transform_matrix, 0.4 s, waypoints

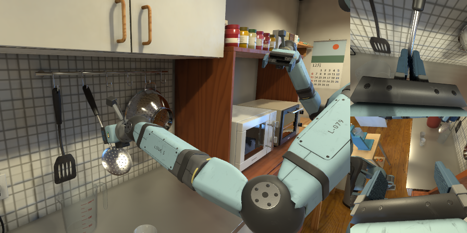R 443 -88 547, -8 90 -43, 98 16 15, 94. L 761 532 315, 96 -1 -29, -1 -100 0, 9. Camera 81 954 541, 65 -73 -21, -75 -67 1
right matrix: -0.205 0.975 -0.082 0.443 0.402 0.160 0.901 -0.088 0.892 0.152 -0.425 0.547; gripper: 0.094
left matrix: 0.288 -0.009 0.957 0.761 -0.007 -1.000 -0.007 0.532 0.957 -0.004 -0.288 0.315; gripper: 0.009

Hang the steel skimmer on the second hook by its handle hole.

right matrix: -0.204 0.975 -0.082 0.443 0.401 0.160 0.902 -0.088 0.893 0.151 -0.424 0.547
left matrix: 0.100 -0.003 0.995 0.821 -0.006 -1.000 -0.002 0.531 0.995 -0.005 -0.100 0.283; gripper: 0.000
